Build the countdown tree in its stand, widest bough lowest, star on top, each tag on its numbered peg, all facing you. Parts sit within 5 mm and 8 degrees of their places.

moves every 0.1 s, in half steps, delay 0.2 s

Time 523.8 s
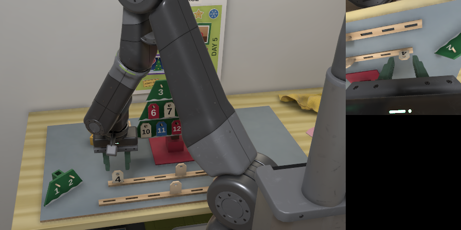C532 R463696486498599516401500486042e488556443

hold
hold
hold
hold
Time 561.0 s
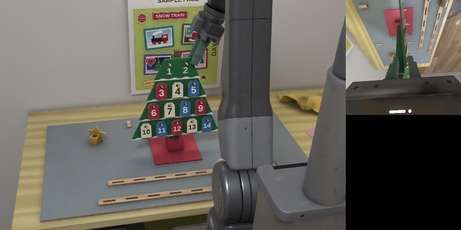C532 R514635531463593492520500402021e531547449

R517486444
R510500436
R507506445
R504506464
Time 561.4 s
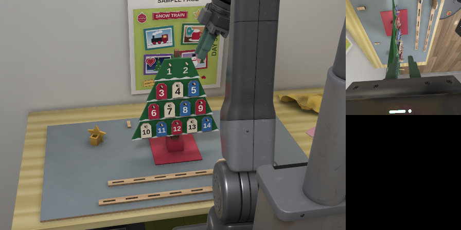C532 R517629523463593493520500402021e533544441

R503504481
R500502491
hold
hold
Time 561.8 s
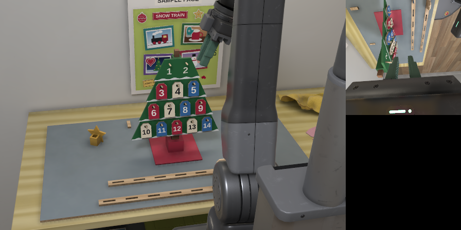C532 R518630517463593493520500402021e533543434

hold
R501502498
R501516498e499518502
R500534500e500536500
R498546499e499546502
R499550497e498544504
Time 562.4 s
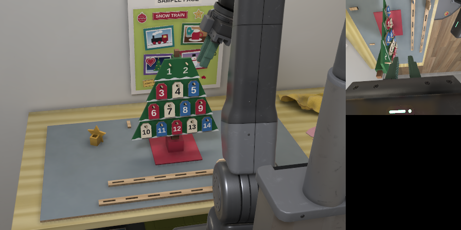C532 R518632517463593493520500402021e533544434

R501548498e498542504
R501542498e499542502
R501536498e501542498
R499522497e500536496
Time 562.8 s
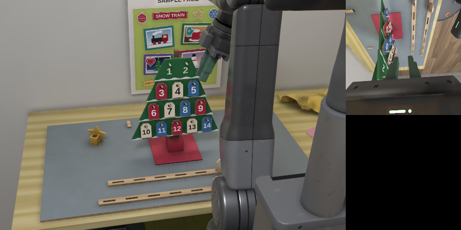C532 R518643517463593492520500402021e533553435

hold
hold
hold
hold
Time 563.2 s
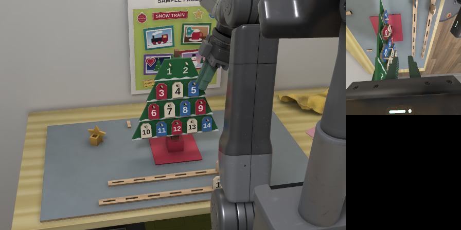C532 R518648517463593492520500402021e533560434

hold
R505512489500490496500
R510526476502476492521
R518548455507452486500
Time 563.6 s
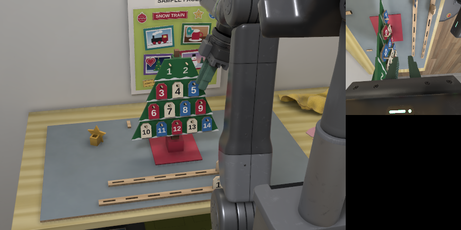C532 R518648516463593492521500402021e533560434

R528568436510434480500
R533580425515422479500
R535584426520416479500
R534586428523414480500
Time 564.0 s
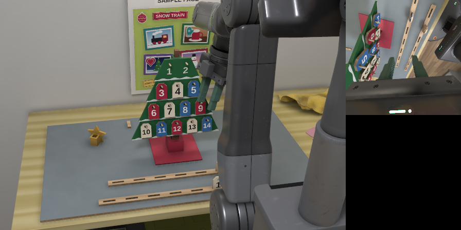C532 R523660506479597486557500418042e533560433

R530586430523412485500
R529588434526414488500
R525588441528418494500
R518578455523430498500
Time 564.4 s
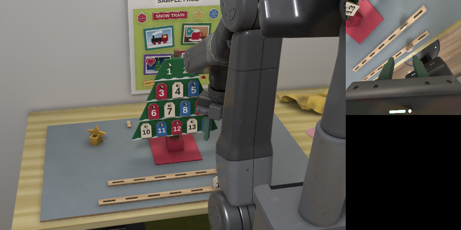C532 R530679491498600496595501469042e532558425

R511566474518446500500
R504552491511468501500
R500540500504486500500
R498526504
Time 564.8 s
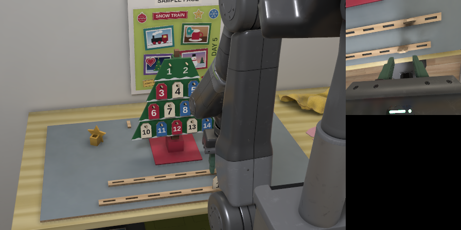C532 R533695482498599511599501516042e532558425

R499514502
hold
hold
hold
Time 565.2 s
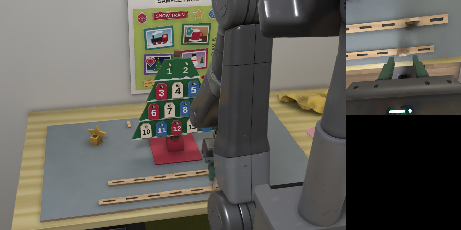C532 R533700483497599512598500519042e530560433

R500518500
R497534501
R496536503
R498526504
R500514500
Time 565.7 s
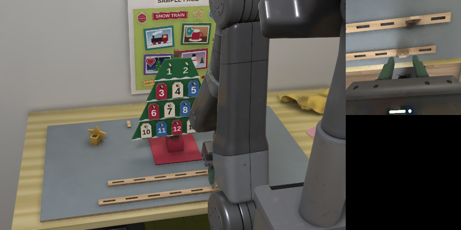C532 R533703483497599512598500519042e528561439

hold
hold
R500500500502500501460
R500500500502500501460
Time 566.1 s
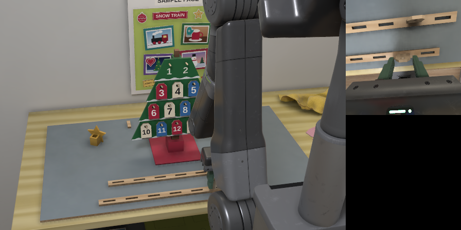C532 R533707483497599512598500519042e526563444

R500502500500500500460
hold
R500500500500500500490
R500500500500500500490
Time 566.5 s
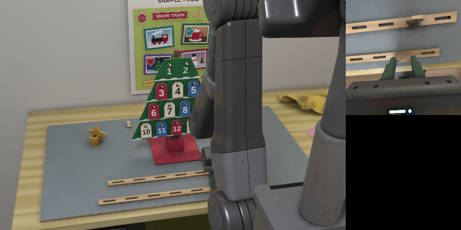C532 R533707483497599512598501519031e526563444

R500500500500500500490
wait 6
R500502500
hold
hold
R500486500
R499466502
R489440508
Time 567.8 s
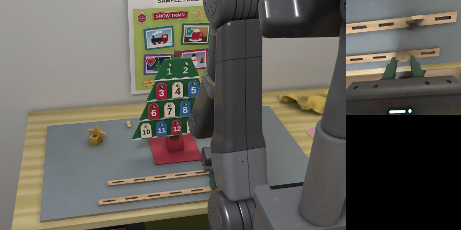C532 R533707483497599512598501519030e526563444

R479418516
R467406521498500499500
R460406527
R455406531
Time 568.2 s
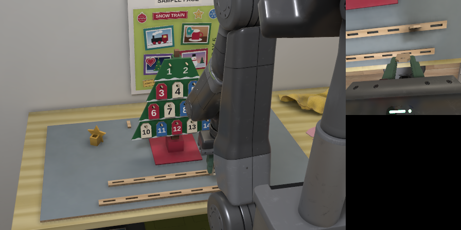C532 R529693486497599512598500519030e530559429

R455408536497498501500
R454410538
R452412538
R451412540
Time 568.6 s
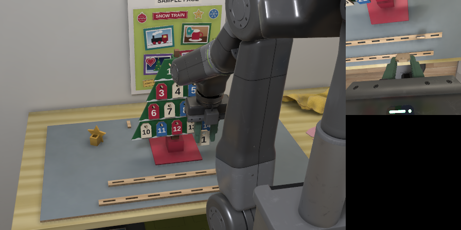C532 R520673493497599511598500519030e534558416

R451414545
R451418549498500499500
R452422552
R454430557
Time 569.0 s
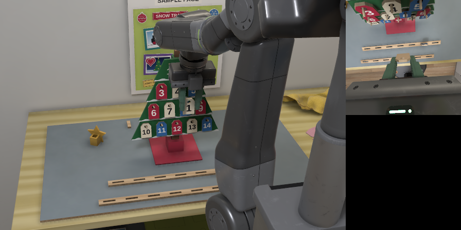C532 R510654502498599511598500519030e535558414

R460442558499500502500
R471464550
R484484537
R496496522
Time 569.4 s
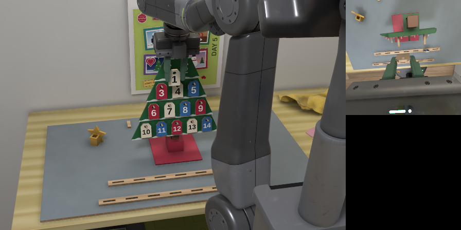C532 R500640514498600509598501519030e530558423

R499500511
hold
hold
hold
